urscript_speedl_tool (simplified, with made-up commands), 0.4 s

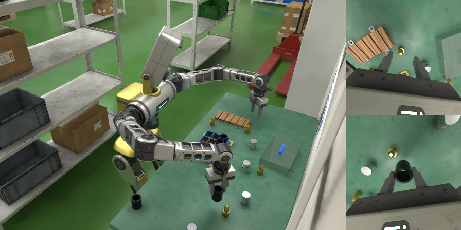R 197 936 805, 0 100 0, -96 0 -27, 45. L 484 917 1359, 0 100 0, 33 0 -95, 55. Base. Camera 1059, 1 57 82, 100 -1 0

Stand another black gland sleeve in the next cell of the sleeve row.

right: speedl(in_tool([-0.213, -0.091, 0.000, 0.01, 0.00, 0.08]), a=5)
right: rq_move(175)
left: speedl(in_tool([0.000, 0.000, 0.000, 0.00, 0.00, 0.00]), a=5)
left: rq_move(128)
set_base([0.000, 0.000, 0.000])
